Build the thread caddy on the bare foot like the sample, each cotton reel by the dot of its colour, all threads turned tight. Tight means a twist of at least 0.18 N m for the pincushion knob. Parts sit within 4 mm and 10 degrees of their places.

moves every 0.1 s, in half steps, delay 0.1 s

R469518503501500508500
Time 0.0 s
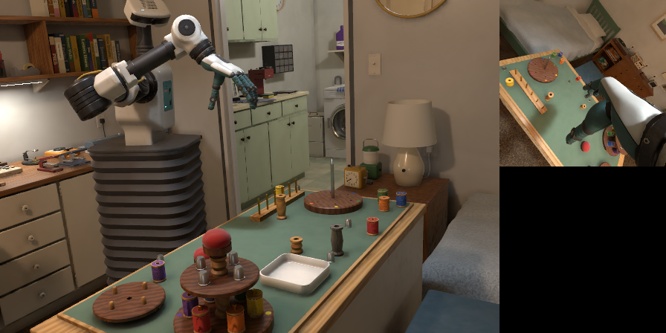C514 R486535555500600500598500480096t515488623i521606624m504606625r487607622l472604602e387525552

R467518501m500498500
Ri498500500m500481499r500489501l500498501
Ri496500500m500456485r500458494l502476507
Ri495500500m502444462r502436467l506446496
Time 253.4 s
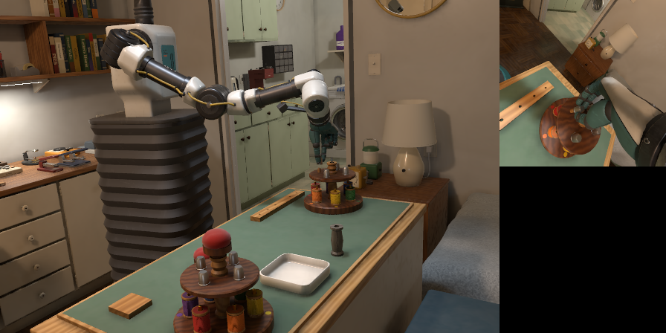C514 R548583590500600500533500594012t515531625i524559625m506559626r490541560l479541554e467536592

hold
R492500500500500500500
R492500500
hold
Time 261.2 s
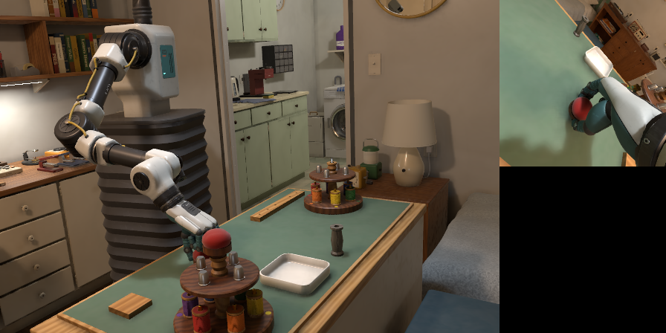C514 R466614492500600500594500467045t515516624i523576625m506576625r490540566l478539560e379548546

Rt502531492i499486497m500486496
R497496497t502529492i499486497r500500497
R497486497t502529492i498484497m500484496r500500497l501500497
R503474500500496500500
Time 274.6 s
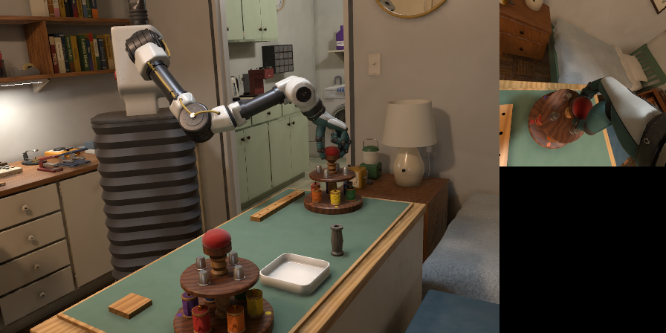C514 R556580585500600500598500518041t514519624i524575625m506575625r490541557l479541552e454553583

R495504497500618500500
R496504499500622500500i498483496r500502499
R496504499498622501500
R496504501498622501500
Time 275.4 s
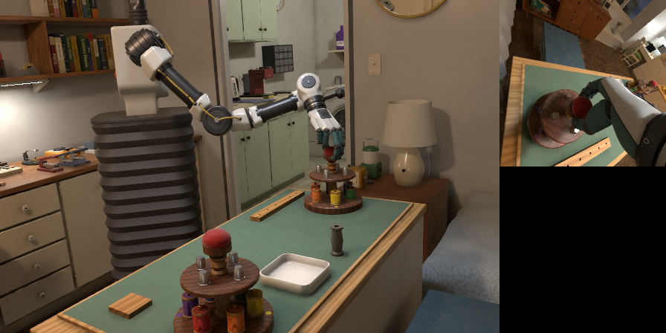C514 R556580585500600500516500401042t516518624i524576625m506575625r490543556l478542551e472551615

R496502499500594500500t501497500i500504500m500503500
R496502499501580502500t501494500i500505500m500505500
R493502498501558502500t500492500i500508500m500509500r500499502l500499501
Rt499494500i500504500m500506500r500498506l500498505
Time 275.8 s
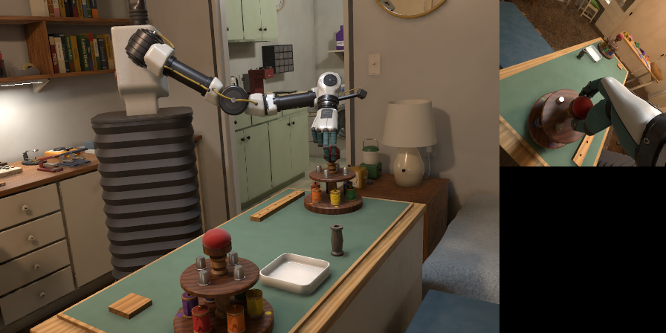C514 R557580585500600500463500407054t516512624i524581625m506581625r490543556l478541551e485535619

R493500498500496500500t499498500m500502500r500498504l500499504
R495500497500462500500i500499500r500498506l501499506
R496502499500436500500r500499505
R495504497500416500500l501499504
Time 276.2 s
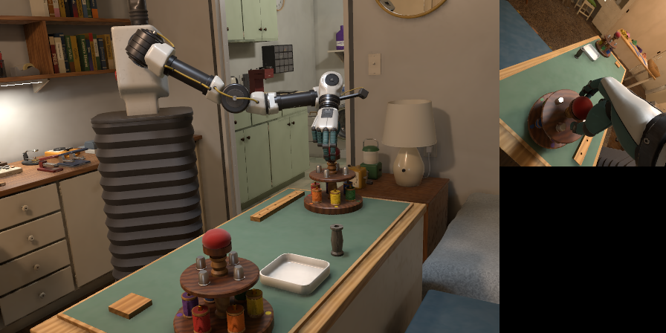C514 R556580585500600500480500402058t515510624i524583625m506583625r490540563l479539557e480542618

R495502497502404499500l500500502
R494502495502394499500r500500502
R496502495500388500500l500500501
R496504495500384500500r500500501
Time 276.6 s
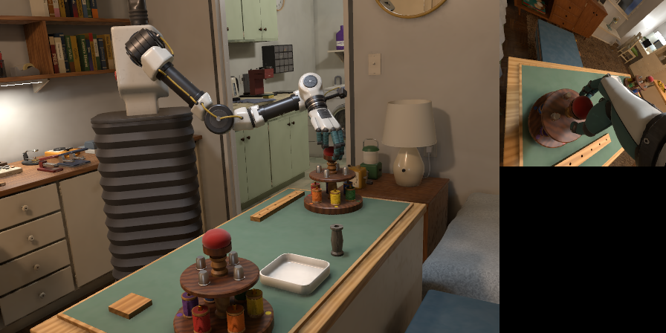C514 R556580585500600500547500412058t515510624i524583625m506583625r490540566l478539559e466556611

R496502495500382500500
R496502495502382499500
R496502495502384499500
R496504495502384499500
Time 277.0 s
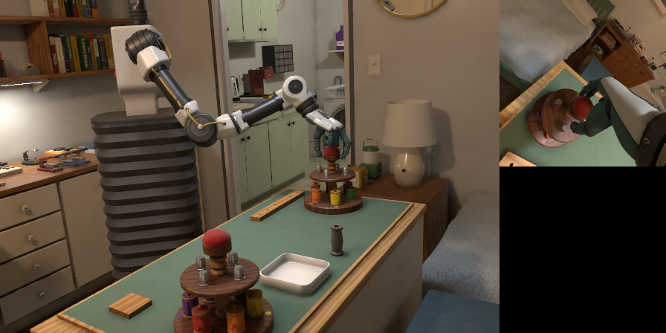C514 R556580585499600499596500471058t515510624i524583625m506583625r490540566l478539560e455558593

R498502494502384499500
R498502494502386499500
R498500494504390499500
R496502495504394501500
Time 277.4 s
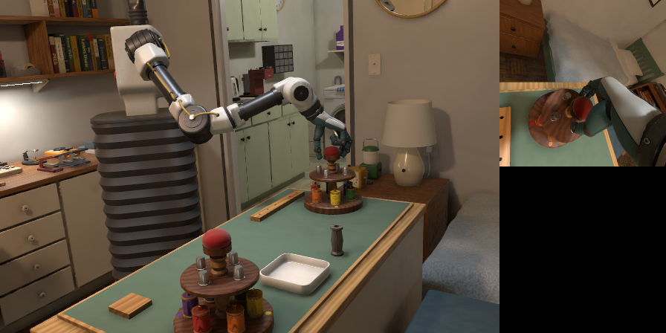C514 R556580585500600498589501545058t515510624i524583625m506583625r490540566l478539560e457549580

R498502494502396501500t500501500i500499500m500499500
R499502496502406501500t500505500i500495500m500495500
R499502498502418499500
R498500499500436500500t500505500i500495500m500495500
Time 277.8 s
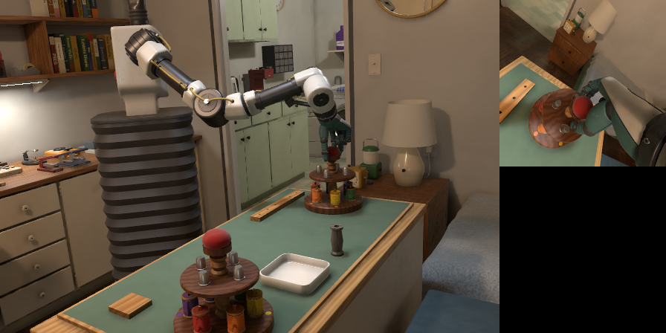C514 R556580584500600500546500589051t515513624i524579625m506579625r490540566l478539560e472537584

R495500497499454498500t500504500i500495500m500495500
R493500496500472500500t499504500i500495500m500495500
Rt499499500i500495500m500495500
Rt500506499i500497499m500497499r500500499
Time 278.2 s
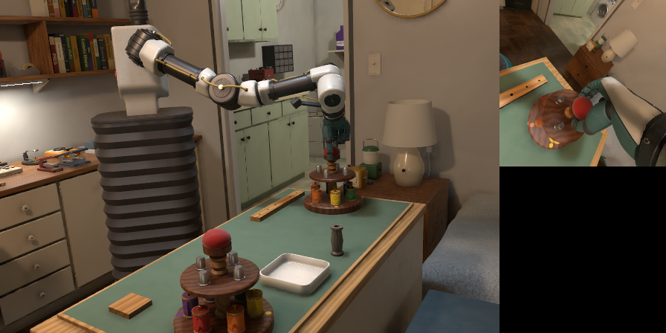C514 R556580585500600500524500597045t515516625i524576626m506576626r490540566l478539560e480529588

Rt501518497i499492498m500491497r500500497l501500497
Rt502529493i498487497m500487495
R496502495500506500500t502529492i498486497m500485495r500500497
R497502497499524498500t502529492i498484497m500483495r500500497l501500497
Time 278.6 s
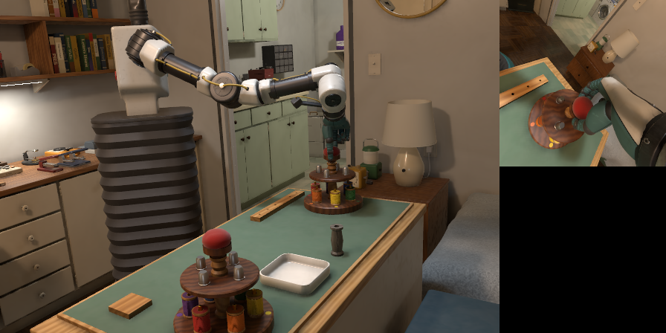C514 R556580584500600500525500597042t515519624i524575625m506576625r490540563l479539557e479529588

R497500497499544498500
R494502495499566498500r500500497
R496502495500582500500r500500497l500500498
R495502497500596500500
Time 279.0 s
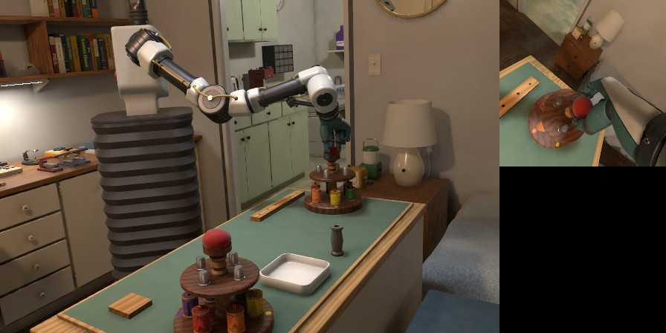C514 R556580585500600499559501581041t515519624i524575625m506576625r490540560l479539554e466541581

R495502497500602500500i498483497r500501497l500500498
R497502497499606498500
R497502497499608498500
R497502497499614498500t503528492r499501499l500501499
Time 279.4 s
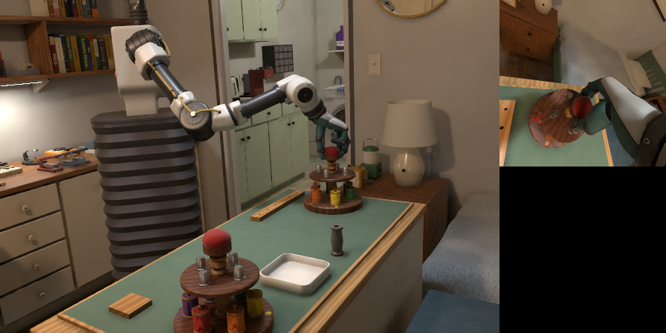C514 R556580585500600499597501524041t515519624i524575626m506576625r490541557l479539552e454552582

R497502497499616498500
R497502497500620500500
R496502495500620500500r500501499l500501499
R495502497500622500500
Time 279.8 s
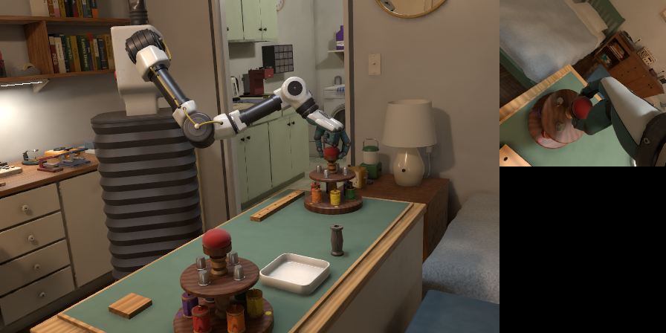C514 R556580585500600501585500448041t516519624i524575626m506575625r490542557l478540552e457559599

R495502497498620501500
R497502497498620501500t501526494i498485497m499485496r500501499l500501500
R497502497498614501500t500512498i499493499m500493498
R495502497500608500500t500499500i500501500m500501500r500499500l500499500
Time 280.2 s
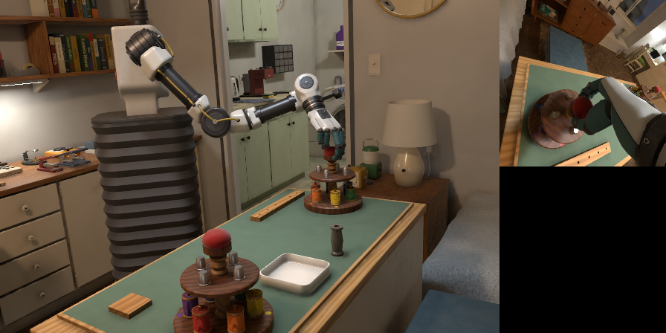C514 R556580585501600500523500403042t517518624i524575626m506575625r490543556l478542551e471552614

R495502497500598500500t500498500i500503500m500503500r500499501l500499500
R494502495501586502500t500496500i500505500m500504500
R493500496501568502500t500492500i500508500m500508500r500500503l501499502
R493500496500540500500t499493500i500506500r500499503l501499505
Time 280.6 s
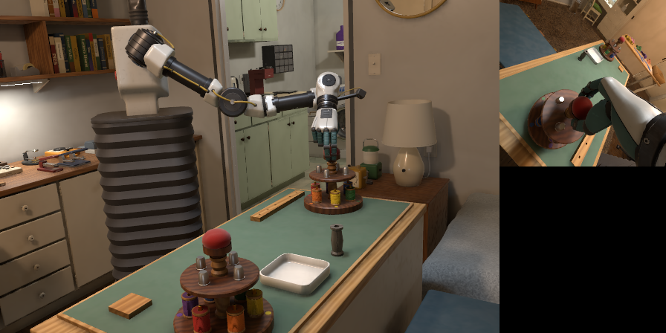C514 R556580585500600500465499406051t517514624i524580626m506580626r490542557l478540551e484536619

R493502498500508500500t499496500i500503500m500503500r500499507l501499504
R495504497500472500500t499500500
R497502497502442499500i500499500l500500502
R495504497502420499500r500500502
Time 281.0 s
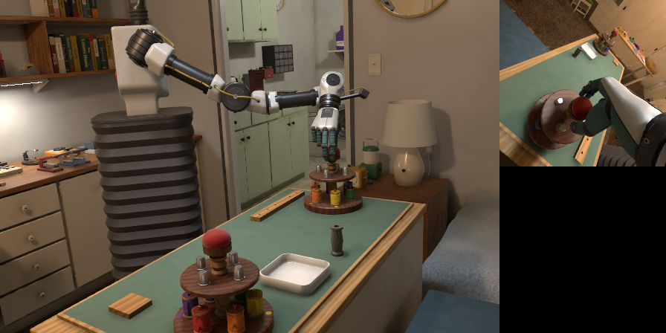C514 R556580585500600499476499403058t516510624i524583626m506583626r490540564l478539556e481540618

R495502497500408500500r500500502l500500502
R495502497500398500500r500500502
R496502495500390500500l501500502
R496502495500384500500
